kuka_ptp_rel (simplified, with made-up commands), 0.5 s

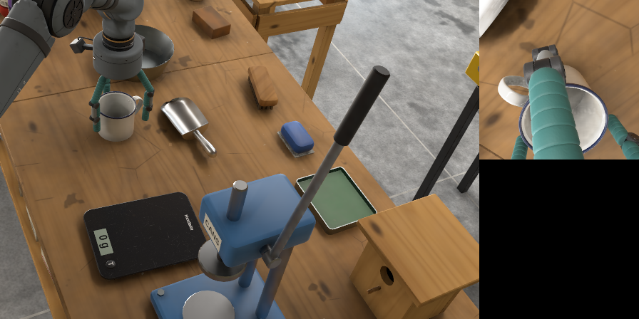R joints -20 -18 55 70 -18 64 21, 575 342 52, 0 0 -100, 0 -100 0, 114. Torso joints 841. Camera 196 -655 1055, 42 56 -72, 88 -45 16

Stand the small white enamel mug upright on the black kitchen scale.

PTP_REL {A1 0.03, A2 -0.01, A3 1.03, A4 0.03, A5 0.40, A6 -1.26, A7 0.38}
